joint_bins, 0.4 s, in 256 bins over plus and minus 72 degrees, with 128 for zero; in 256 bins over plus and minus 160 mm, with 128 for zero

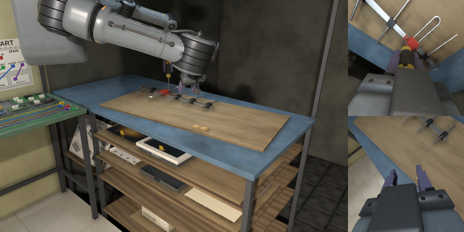R joints 70 23 -85 88 -47 5 58, 501 91 212, 0 71 -71, 100 0 0, 50. L joints 93 43 -128 39 -67 29 -26, 567 575 188, 0 -1 -100, -89 45 0, 33. Torso joints 588. Base. Camera 66 -1032 568, 29 88 -38, 95 -32 0

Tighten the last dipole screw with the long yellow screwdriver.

128 128 128 128 128 128 128 137 130 127 123 129 130 131 48 63 126 128 128 128
